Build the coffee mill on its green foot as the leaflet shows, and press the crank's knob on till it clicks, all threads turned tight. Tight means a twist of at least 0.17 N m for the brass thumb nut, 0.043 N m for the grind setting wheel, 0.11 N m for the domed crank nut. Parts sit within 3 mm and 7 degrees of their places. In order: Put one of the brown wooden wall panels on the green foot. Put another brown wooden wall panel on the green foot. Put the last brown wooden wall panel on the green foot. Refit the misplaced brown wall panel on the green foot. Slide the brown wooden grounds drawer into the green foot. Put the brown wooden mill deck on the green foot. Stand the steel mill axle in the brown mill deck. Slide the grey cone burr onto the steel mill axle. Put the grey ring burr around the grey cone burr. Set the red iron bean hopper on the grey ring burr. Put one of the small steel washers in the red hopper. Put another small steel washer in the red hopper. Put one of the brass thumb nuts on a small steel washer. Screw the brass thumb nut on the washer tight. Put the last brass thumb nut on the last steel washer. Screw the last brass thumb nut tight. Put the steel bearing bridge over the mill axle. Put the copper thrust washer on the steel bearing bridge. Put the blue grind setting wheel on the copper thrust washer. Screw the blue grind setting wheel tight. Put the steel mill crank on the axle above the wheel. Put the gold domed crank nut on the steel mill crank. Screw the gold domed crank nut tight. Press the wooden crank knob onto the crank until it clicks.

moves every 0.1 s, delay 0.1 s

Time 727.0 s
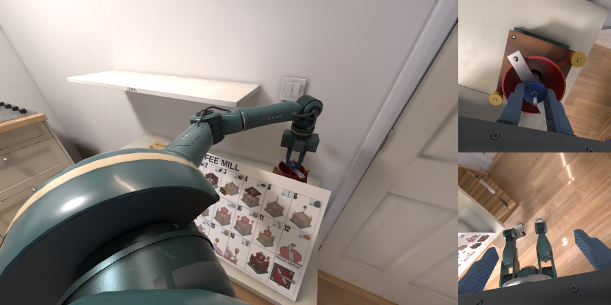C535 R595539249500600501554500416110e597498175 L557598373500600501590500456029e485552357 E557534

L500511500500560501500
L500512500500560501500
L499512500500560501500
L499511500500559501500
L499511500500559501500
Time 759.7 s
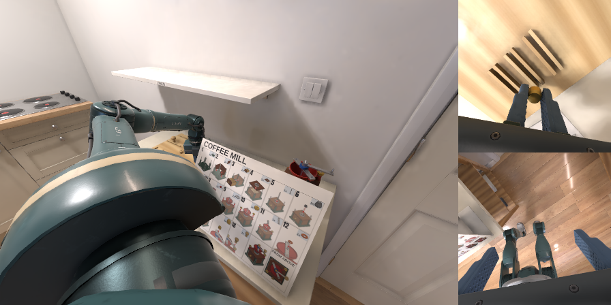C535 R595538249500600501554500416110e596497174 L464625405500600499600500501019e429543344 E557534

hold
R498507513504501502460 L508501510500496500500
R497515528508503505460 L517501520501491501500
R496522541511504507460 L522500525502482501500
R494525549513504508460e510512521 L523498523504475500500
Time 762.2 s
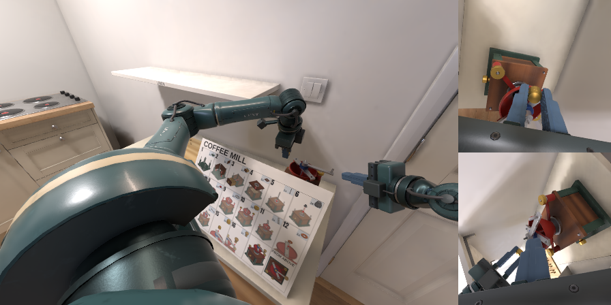C535 R585585344477547585512588455000e602546223 L553587377517595525550470581019e467548357 E557534

L533486485481489511500e561492493
L524495489486491508500
L514503494492494505500
L506508498497496503500
L502508500
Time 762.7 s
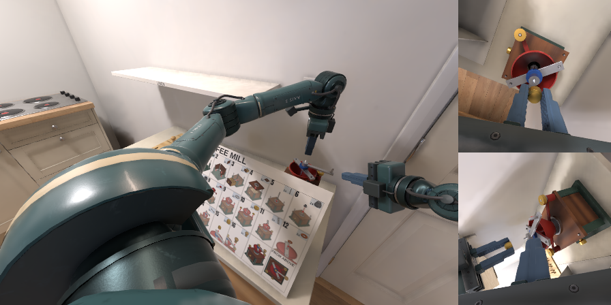C535 R585585344477547585512588455000e602546223 L566582370500600500539500592019e495545355 E557534

hold
hold
hold
R499507507501500502500
R498514514502500503500
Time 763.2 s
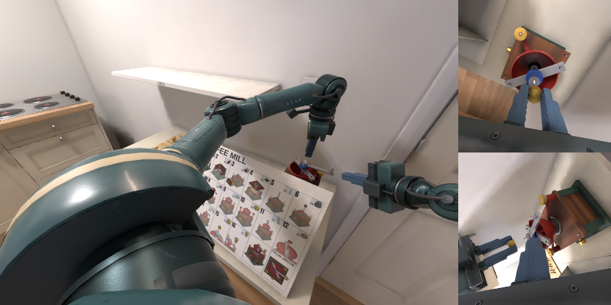C535 R586585345477547585512588455000e602546223 L567584370500600500538500593019e496546354 E557534

R497517518502500503500
R498515519502500502500
R497512516501500502500
R497509513
R497506511
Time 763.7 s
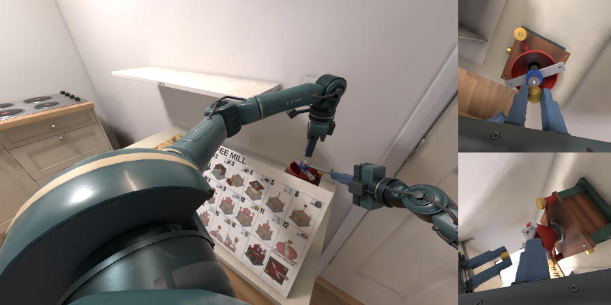C535 R584593353474543586508590457000e596558231 L567584370500600500538500593019e496546354 E557534

R497505510
hold
hold
R501500500
hold
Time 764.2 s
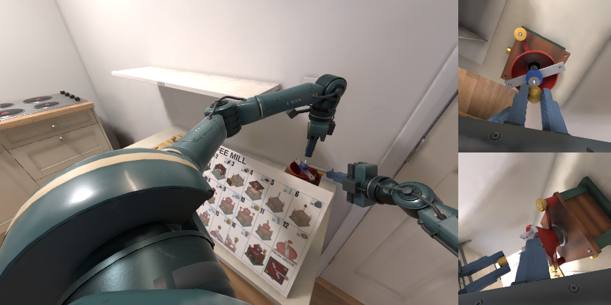C535 R583594356474543586508590457000e592561235 L567584370500600500538500593019e496546354 E557534

hold
L500509500
L499518500499500501500
L499520500
L500513500
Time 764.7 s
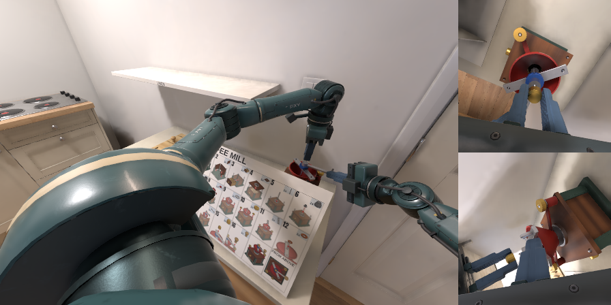C535 R583594357474543586508590457000e592561235 L566589370499600499538501593019e495547354 E557534

L500507500
hold
hold
hold
L500501500
L500502500
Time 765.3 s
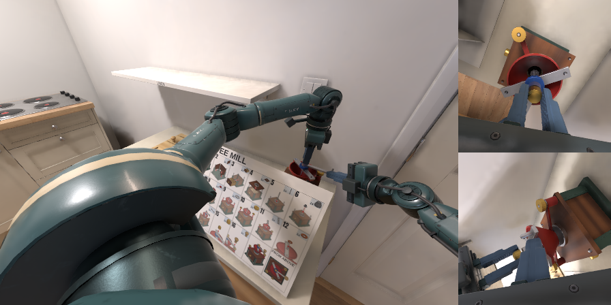C535 R583594357474543586508590457000e592561235 L566591370499600499538501593019e495549354 E557534

hold
hold
L500500500500519500500
L500500500500538500500
L500500500500550500500
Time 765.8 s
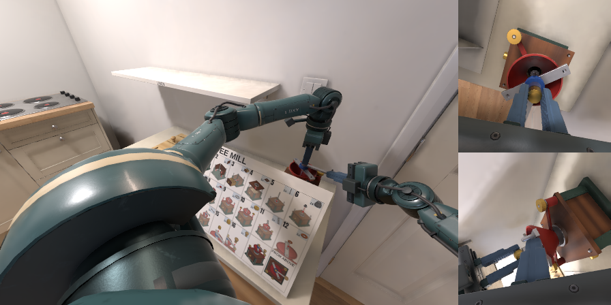C535 R583594357474543586508590457000e592561235 L566592371499600500554501584019e495549354 E557534

L500500500500556500500
L500500500500559500500
L500500500501559500500
L500500500501559499500
L500500501500559500500
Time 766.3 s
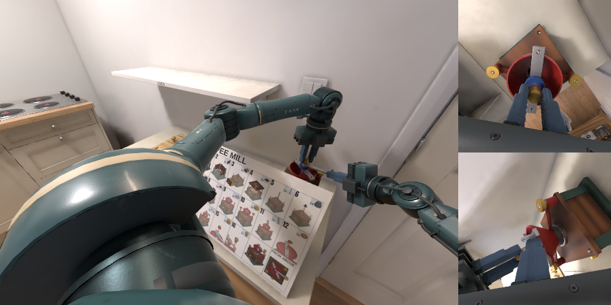C535 R583594357474543586508590457000e592561235 L567592370499600501600501496019e495548354 E557534

L501501501500559500500
L501501500500559500500
L500501500500559500500
L500501500500559499500
L500501500500559499500
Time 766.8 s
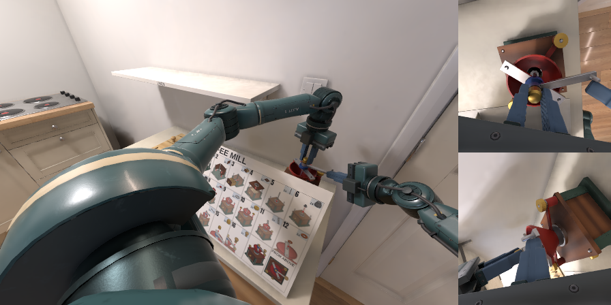C535 R583594357474543586508590457000e592561235 L567592371499600500542501409019e495548355 E557534

L500501500501559500500
L501501500501559500500
L501501500500559500500
L500500500500559500500
L500500500500559500500
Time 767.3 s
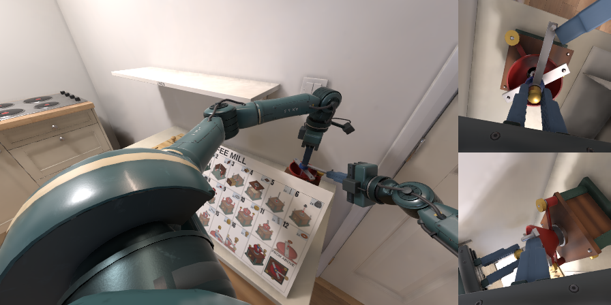C535 R583594357474543586508590457000e592561235 L567592371499600500439499420019e494547355 E557534

L500500500500559500500
L500500500500559500500
L500500500500559499500
L500500500500559499500
L500500500500559499500
